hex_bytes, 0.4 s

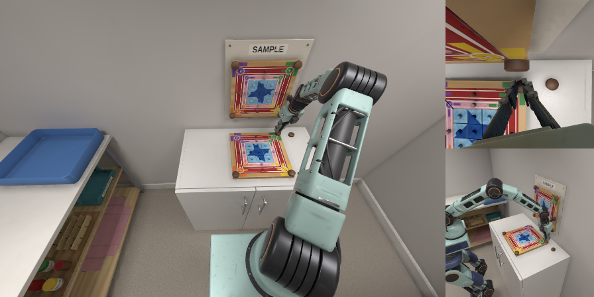R 326 652 683, -8 96 26, 96 0 28, 14. Base. Camera 1509, 0 77 63, 100 0 0

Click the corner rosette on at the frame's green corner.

7A38047A47FC806800AE4800800800
